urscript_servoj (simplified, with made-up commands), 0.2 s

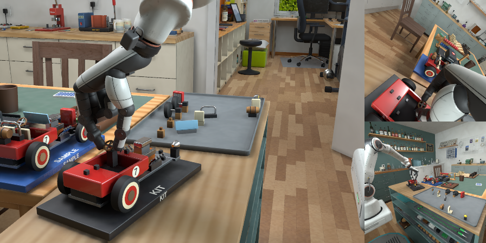R joints -30 23 91 -42 49 39, 668 293 865, -6 -1 -100, 100 -7 -6, 8, tips 22 46 177, 22 87 178, 9 64 89, -14 61 79, -31 59 72. Torso joints 363. Base. Camera 304 948 1137, 30 -91 -30, -95 -31 1
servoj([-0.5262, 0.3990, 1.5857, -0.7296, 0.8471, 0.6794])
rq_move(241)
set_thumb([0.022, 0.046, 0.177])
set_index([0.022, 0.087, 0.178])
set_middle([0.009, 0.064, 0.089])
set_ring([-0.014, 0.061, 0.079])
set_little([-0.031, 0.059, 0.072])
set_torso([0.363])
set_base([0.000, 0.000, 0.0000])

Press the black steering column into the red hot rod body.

servoj([-0.5221, 0.3978, 1.5889, -0.7122, 0.8322, 0.6507])
rq_move(255)
set_thumb([0.022, 0.054, 0.175])
set_index([0.023, 0.080, 0.176])
set_ring([-0.014, 0.062, 0.079])
set_little([-0.030, 0.059, 0.072])
set_base([0.000, 0.000, 0.0001])
